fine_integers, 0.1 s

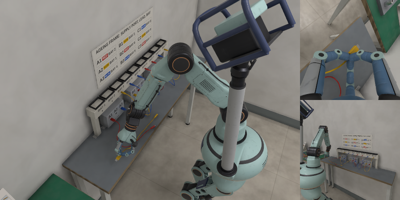R 395 352 87, 8 55 -83, 91 31 29, 0, tips 0 -9 132, 5 3 131, -8 6 133. Base. Camera -101 924 1178, 36 -63 -69, -87 -49 0
39548,35248,8713,-15289,-23291,-7700,49,0,-925,13243,478,287,13065,-811,569,13261,0,0,0

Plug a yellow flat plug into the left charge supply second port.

40745,31628,11468,-17476,-21484,-9004,0,0,178,12436,-720,-408,12058,689,-431,11961,2,-2,0
